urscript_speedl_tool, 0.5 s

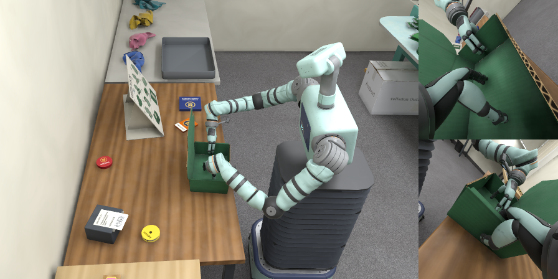R 67 1263 1405, -1 99 -10, -11 -10 -99, 5, tips 13 32 102, 18 49 103, 3 51 103. L 59 1278 1248, -2 100 1, 34 2 -94, 81, tips 13 6 103, 18 -90 104, 3 -89 105. Base. Camera 1292, 3 65 76, 100 -4 0

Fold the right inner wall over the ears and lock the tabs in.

speedl(in_tool([-0.001, -0.002, 0.000, -0.10, 0.01, 0.00]), a=5) # right
rq_move(255) # right
set_thumb([-0.001, 0.004, 0.000]) # right
set_index([-0.001, -0.004, -0.001]) # right
set_middle([0.001, -0.004, -0.002]) # right
speedl(in_tool([0.000, 0.000, 0.000, 0.00, 0.00, 0.00]), a=5) # left
rq_move(0) # left
set_thumb([0.000, 0.000, 0.000]) # left
set_index([0.000, 0.000, 0.000]) # left
set_middle([0.000, 0.000, 0.000]) # left
set_base([0.000, 0.000, 0.000])
